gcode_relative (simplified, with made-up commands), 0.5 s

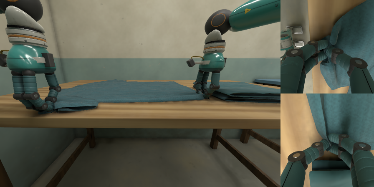R 535 -252 18, 1 0 -100, 100 0 1, 0, tips 0 -4 146, 12 10 147, -12 9 146. L 425 255 18, 0 0 -100, 100 -1 0, 0, tips 0 5 146, 12 -6 146, -12 -6 146. Base. Head 0 15. Camera 181 0 116, 97 0 -26, 0 -100 0

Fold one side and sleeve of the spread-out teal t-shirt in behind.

T1 G91 G1 X-1.2 Y0.7 Z5.9 A-0.3 B0.5 C0.0 S0.0
T2 G91 G1 X-2.0 Y0.0 Z5.8 A0.4 B0.3 C0.5 S0.0
